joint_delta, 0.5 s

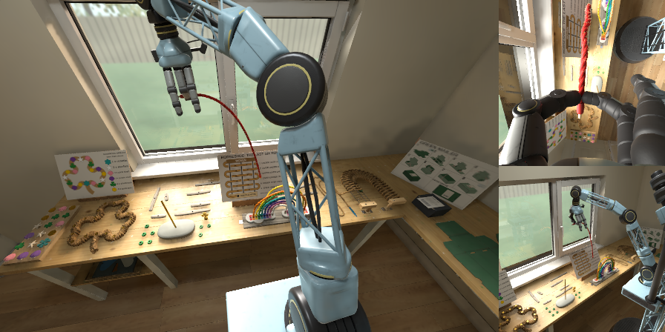R joints -2 30 52 51 -33 108 -139, 686 285 706, 9 -11 -99, -100 2 -9, 0, tips 0 -13 157, 30 95 176, 0 10 161, -30 94 176. Torso joints 505. Base. Camera 23 187 906, 75 -14 -65, -19 -98 0

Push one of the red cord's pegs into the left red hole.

R583460478598485491432500t500516490i500500500m500474482r500501500 B500500500
